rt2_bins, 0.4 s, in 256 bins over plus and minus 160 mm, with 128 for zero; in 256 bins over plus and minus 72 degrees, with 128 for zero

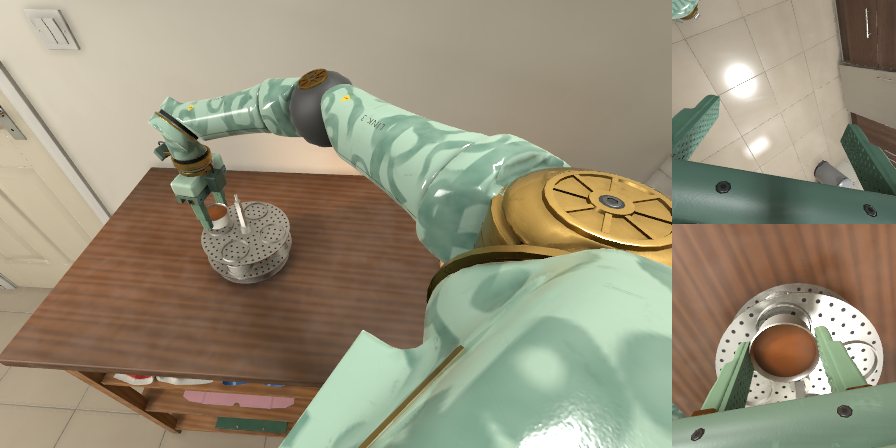R 598 -305 135, -1 -1 -100, 39 -92 0, 54. L 350 208 328, -19 48 -86, 4 88 48, 110. Base. Head -53 46. Camera 88 -65 609, 42 -56 -72, -80 -60 0

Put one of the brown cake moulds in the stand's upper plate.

0 128 128 116 128 128 128 143 128 128 128 128 128 128 0 128 128 128 128 128
